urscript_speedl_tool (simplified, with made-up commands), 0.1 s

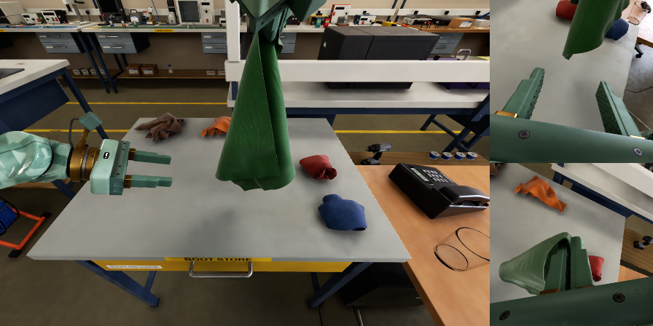R 39 38 316, 0 62 79, 79 -48 38, 2. L -176 294 291, 86 42 29, 31 2 -95, 60. Base. Head 0 43. Camera 1269, 0 68 73, 100 0 0

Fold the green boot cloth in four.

right: speedl(in_tool([0.000, 0.000, 0.000, -0.04, -0.02, 0.64]), a=5)
right: rq_move(254)
left: speedl(in_tool([0.000, 0.000, 0.000, 0.00, 0.00, 0.00]), a=5)
left: rq_move(116)
set_base([0.000, 0.000, 0.00])
set_head([0.00, 0.00])
